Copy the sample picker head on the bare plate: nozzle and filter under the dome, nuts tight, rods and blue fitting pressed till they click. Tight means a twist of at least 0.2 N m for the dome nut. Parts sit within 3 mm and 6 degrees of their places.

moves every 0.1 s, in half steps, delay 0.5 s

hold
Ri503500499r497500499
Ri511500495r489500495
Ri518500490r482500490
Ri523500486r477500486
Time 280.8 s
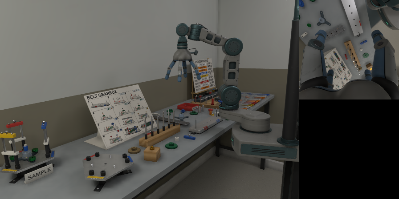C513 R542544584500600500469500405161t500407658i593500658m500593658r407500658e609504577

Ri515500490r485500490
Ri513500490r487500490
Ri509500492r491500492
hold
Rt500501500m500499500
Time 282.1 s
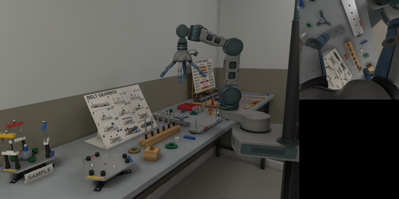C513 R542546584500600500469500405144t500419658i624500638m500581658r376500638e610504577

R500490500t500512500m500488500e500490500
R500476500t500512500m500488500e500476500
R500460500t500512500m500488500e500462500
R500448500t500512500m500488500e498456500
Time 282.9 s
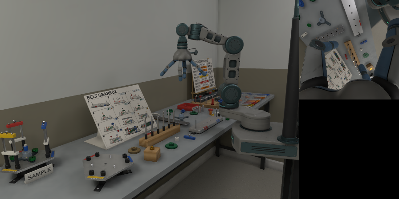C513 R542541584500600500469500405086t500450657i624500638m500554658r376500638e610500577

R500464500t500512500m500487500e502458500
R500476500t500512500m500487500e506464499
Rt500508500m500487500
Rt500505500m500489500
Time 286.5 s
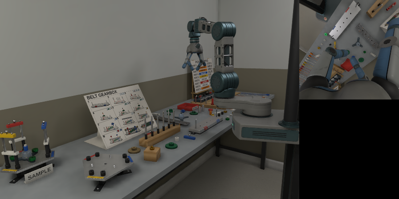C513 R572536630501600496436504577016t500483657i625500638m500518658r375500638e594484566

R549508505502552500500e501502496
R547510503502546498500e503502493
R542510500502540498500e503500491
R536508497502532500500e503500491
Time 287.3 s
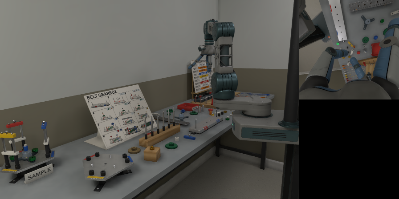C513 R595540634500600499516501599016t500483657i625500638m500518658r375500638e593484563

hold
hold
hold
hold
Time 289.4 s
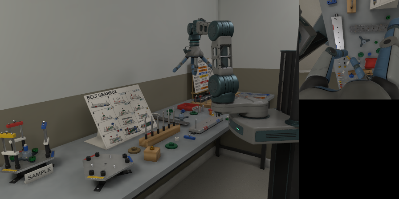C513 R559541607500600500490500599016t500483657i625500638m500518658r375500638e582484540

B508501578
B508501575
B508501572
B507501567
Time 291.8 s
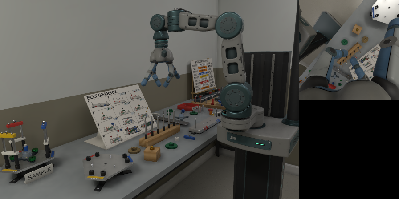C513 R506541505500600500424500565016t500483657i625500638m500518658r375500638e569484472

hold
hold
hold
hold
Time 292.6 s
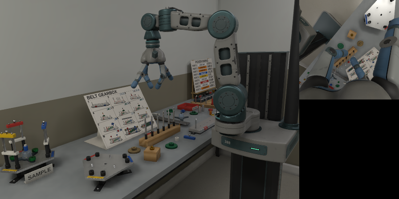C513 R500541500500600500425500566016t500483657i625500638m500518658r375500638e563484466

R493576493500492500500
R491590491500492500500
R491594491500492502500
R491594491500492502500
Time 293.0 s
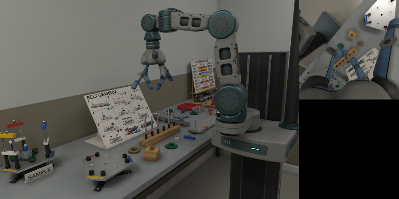C513 R500544499500600500424500565016t500483657i625500638m500518658r375500638e564484466

R491592491500492502500
R491592491500492500500
R491584491500492500500e471516509
R493564493500494502500e481516505
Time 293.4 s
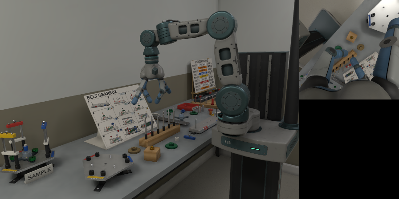C513 R498562498501600500420501561016t500483657i625500638m500518658r375500638e562485466

R497540496
R498520498500498502500
R498506500
hold
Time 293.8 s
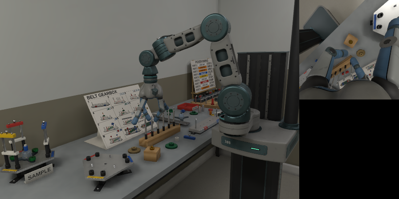C513 R496581496501600500417501556016t500483657i625500638m500518658r375500638e556487468

hold
R500516498
R497536496
R497562494
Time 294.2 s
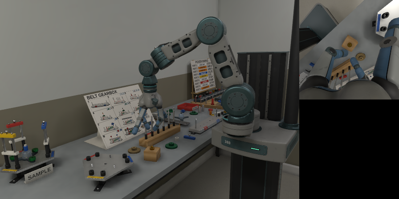C513 R495587495500600500416500554016t500483657i625500638m500518658r375500638e554489469

R497578494
R499576496
R500560498
R500538500
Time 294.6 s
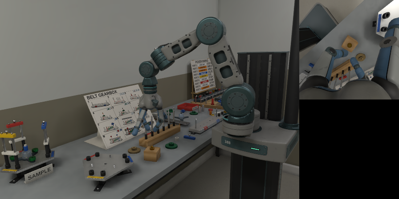C513 R495591495500600500416500554016t500483657i625500638m500518658r375500638e553489470

R500522500
hold
hold
hold
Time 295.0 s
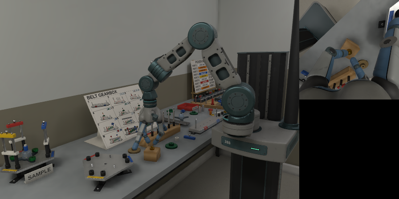C513 R495606494500600500416500554016t500483657i625500638m500518658r375500638e545494472

hold
R500502502m500495500
hold
R500500502m500499500
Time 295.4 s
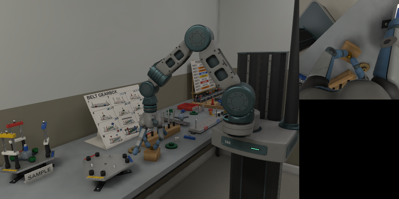C513 R495608494500600500416500554016t500483657i625500638m500518658r375500638e544495473

Rt500506497i498500502m500493495r502500502
Ri497500503r503500503
Rt500507497i497500503m500492496r503500503
Rt500504499i497500502r503500502
Rt500503499i498500502m500495498r502500502
Rt500503499i497500502m500494497r503500502
Rt500504498i495500504m500493496r505500504
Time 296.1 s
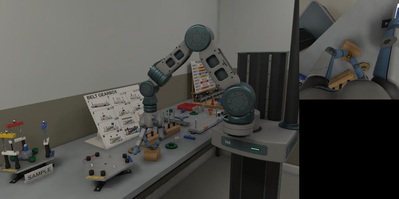C513 R495608494500600500416500554011t500484657i624500638m500514657r376500638e544494473

Rt500505498m500492496
Ri495500504m500490495r505500504
Rt500506497i496500503r504500503
Rt500507497i496500503m500488494r504500503
R500496500t500508496i497500502m500487493r503500502
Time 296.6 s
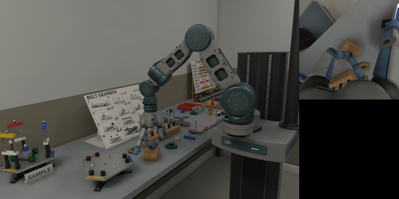C513 R495608494500600500416500554004t500488655i619500642m500511655r381500642e544494473

R500488500
R500472500t500509495i497500502m500485491r503500502
R500456500t500510494m500483490
R500438500t500511494i497500502m500482489r503500502
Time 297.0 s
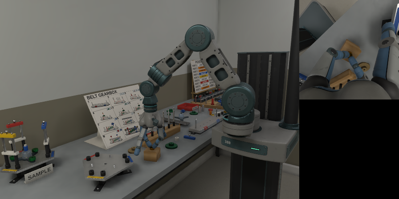C513 R495608494500600500416500554004t500488655i614500646m500511655r386500646e544494473

R498426498
R491422493t500512493i497500502m500480487r503500502
R481428485
R461450470500502498500t500514492i497500502m500478486r503500502
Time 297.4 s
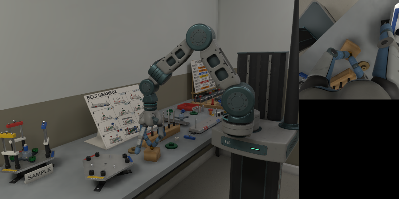C513 R495604494500600500416500554003t500488655i611500648m500511655r389500648e547492472

R440474455500506498500m500477485
R426490443500506500500t500515491i498500501m500476484r502500501
R422498439500506500500t500516490m500475483
R420500437500506500500i498500501m500474482r502500501
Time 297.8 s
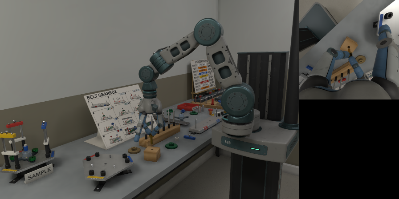C513 R494589493499600500416500554003t500488655i608500650m500511655r392500650e553489469

R417502436500506500500t500517489i497500501m500473481r503500501
R419502436500506502500e442538481
R421500435498506502500t500519488i497500502m500471479r503500502
R424500437498506502500
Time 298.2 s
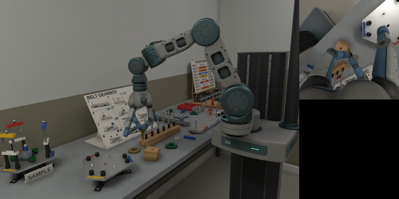C513 R481583483500600500418500557003t500488655i605500652m500511655r395500652e544492467

R427502446498506502500t500520487i497500502m500470477r503500502
R445502460500504502500m500469476
R465500473500502502500
R482498487498502502500
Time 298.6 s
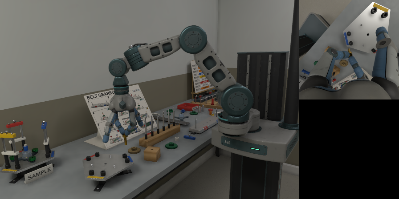C513 R464583470501600501421500561003t500488655i602500653m500511655r398500653e531499463

R493500497
hold
hold
R500502500
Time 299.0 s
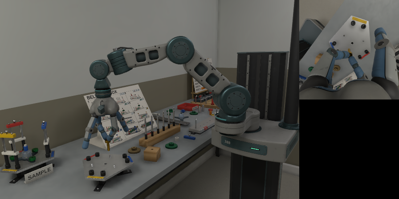C513 R451584459501600501423500564003t500488655i600500655m500511655r400500655e521506461

R500506500
R500512500
R500518500
R498526500
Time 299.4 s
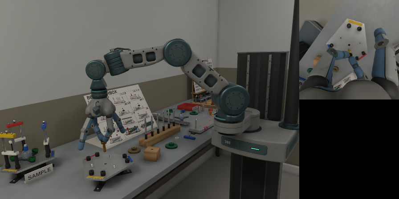C513 R450584458500600500424500565003t500488655i600500655m500511655r400500655e520506461

R500532500
R500540500
R500542500
R500536500
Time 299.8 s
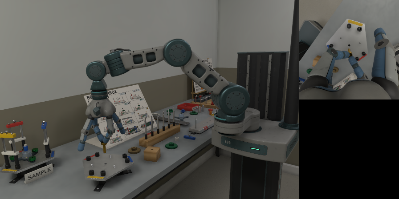C513 R449585458500600500424500565003t500488655i600500655m500511655r400500655e520507461

R500528500
R500516500
R500510500
hold
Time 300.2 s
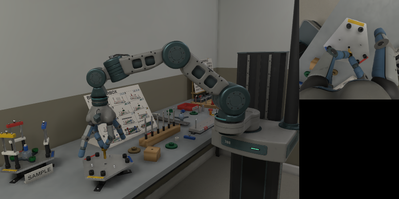C513 R449593458500600500424500565003t500488655i600500655m500511655r400500655e519509461

hold
hold
R500508500
R502518500
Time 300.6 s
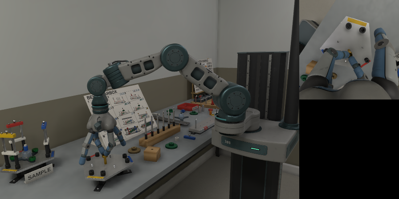C513 R449598458500600500424500565003t500488655i600500655m500511655r400500655e518511461

R502526500
R500528498
R500522500
R500514500
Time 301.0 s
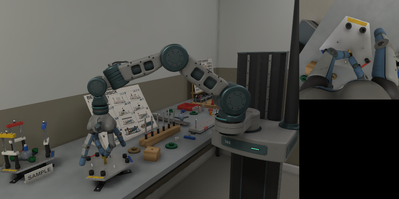C513 R449599458500600500424500565003t500488655i600500655m500511655r400500655e518511460

hold
hold
Ri499500500r501500500
R500498500t500512492i505500497m500479485r495500497
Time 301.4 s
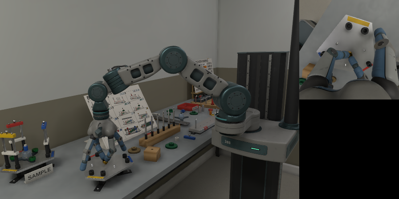C513 R449605458500600500424500565003t500488655i600500655m500511655r400500655e516513460

Rt500497498i515500491m500499496r485500491
R500496500t500486502m500514502
R500492498t500485503i514500490m500517503r486500490
R500484498t500488503i513500489m500517504r487500489
R500468500t500496501i511500491m500508502r489500491
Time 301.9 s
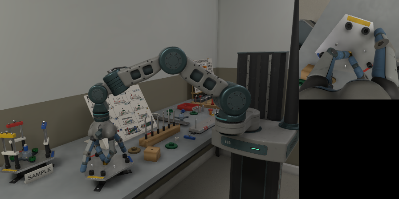C513 R449605458500600500424500565003t500488655i600500655m500511655r400500655e516513460

R500454502i506500495m500502500r494500495
R500456502r497500498
R500468500i501500499
R500484500
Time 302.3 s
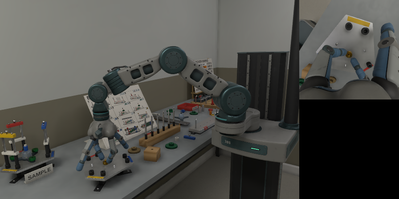C513 R449603458500600500424500565032t500474657i617500644m500525657r383500644e517512460

R500494500
hold
hold
hold
